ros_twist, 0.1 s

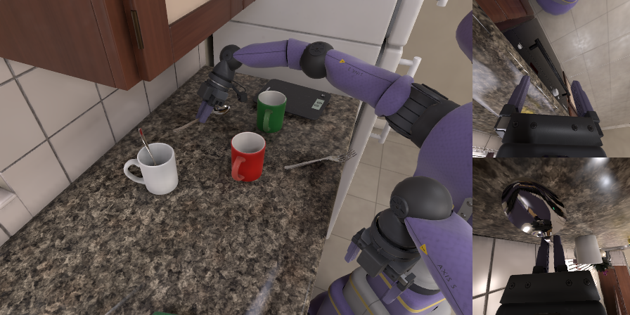R 393 -514 51, 56 16 -81, -27 96 0, 7. L 276 35 82, 4 1 -100, -18 98 0, 68. Camera 564 167 548, -28 -68 -68, -93 37 1

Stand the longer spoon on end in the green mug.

right_twist: {linear: {x: -0.054, y: 0.055, z: -0.002}, angular: {x: 0.07, y: -0.03, z: 0.72}}
right_gripper: {position: 0.000}
left_twist: {linear: {x: 0.000, y: 0.000, z: 0.000}, angular: {x: 0.00, y: 0.00, z: 0.00}}
left_gripper: {position: 0.068}
